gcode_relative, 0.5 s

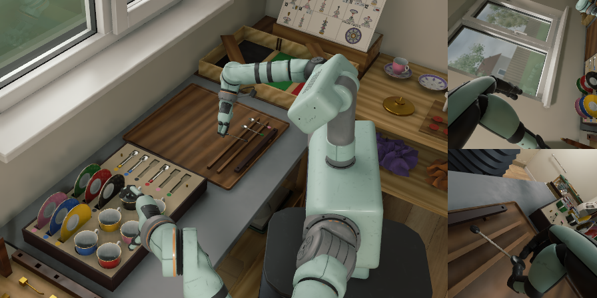R 378 -484 62, 0 -1 -100, 16 99 -1, 5, tips 14 25 91, 15 49 91, 6 36 57. L 471 309 451, 59 -26 -77, -30 81 -50, 81, tips 13 10 103, 18 -89 104, 3 -90 105. Camera 241 1026 1259, 7 -77 -64, -99 -15 7

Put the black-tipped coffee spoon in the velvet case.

T1 G91 G1 X53.4 Y47.6 Z27.9 A0.2 B0.2 C-30.2 S0.0
T1 M100 (thumb) 0.3 3.2 -1.0
T1 M100 (index) 1.1 -2.8 -0.7
T1 M100 (middle) 0.1 1.0 -4.2
